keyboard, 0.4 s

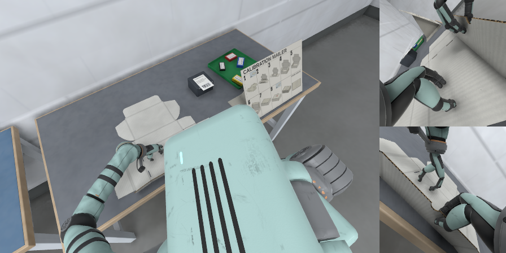R -73 785 306, -7 99 12, -49 -14 86, 0, tips 13 32 103, 18 42 104, 3 43 104. L -208 827 362, 0 100 0, -71 0 -70, 40, tips 13 -13 105, 17 -66 105, 3 -66 105. Base. Camera 842, -4 84 54, 100 5 0

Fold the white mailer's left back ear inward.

L> a37 r59 w5 i6 q4 l1 x1 thumb 0 3 0 index 1 -1 0 middle 0 2 0
